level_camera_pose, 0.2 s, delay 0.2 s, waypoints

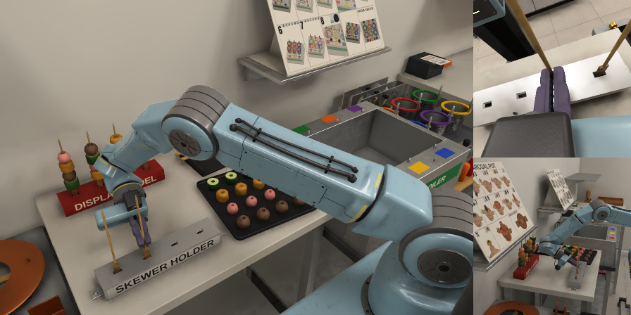R -187 588 551, 42 41 -81, -89 0 -46, 2. Base. Camera 669, 0 57 82, 100 0 0
R453647388542541419411500454002 B500500500

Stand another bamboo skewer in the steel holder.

R453647388542542419411501454011
